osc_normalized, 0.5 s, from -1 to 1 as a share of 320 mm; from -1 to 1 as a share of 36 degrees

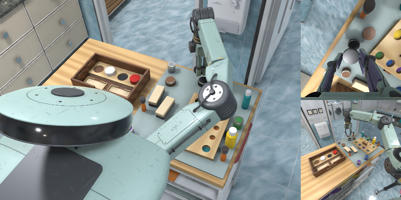R 813 -11 100, 1 1 -100, -80 -59 -1, 47. Base. Camera -87 -342 997, 55 36 -75, 48 -88 -8

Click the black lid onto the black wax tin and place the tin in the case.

[-0.005, -0.037, -0.029, -0.008, 0.002, -0.017, 0.38, 0.000, 0.000, 0.000]
